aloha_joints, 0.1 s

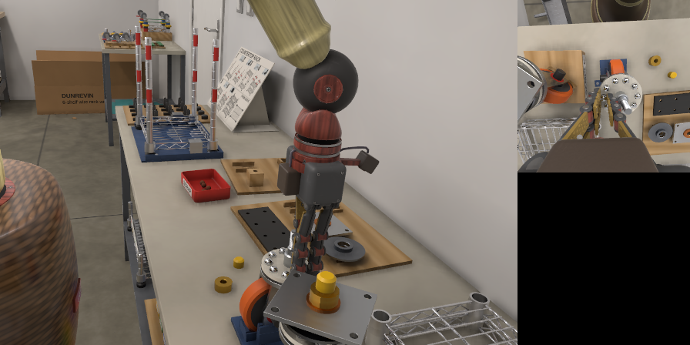R joints 12 14 36 95 1 35 159, 544 -111 151, 0 1 -100, -13 99 1, 12. Torso joints 247. Base. Camera 338 -684 542, 20 90 -38, 98 -19 7
[0.218, 0.240, 0.636, 1.657, 0.014, 0.608, 2.780, 0.09, 0.247, 0.000, 0.000, 0.000]

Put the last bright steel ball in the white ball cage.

[0.217, 0.244, 0.635, 1.653, 0.013, 0.610, 2.782, 0.14, 0.247, 0.000, 0.000, 0.000]
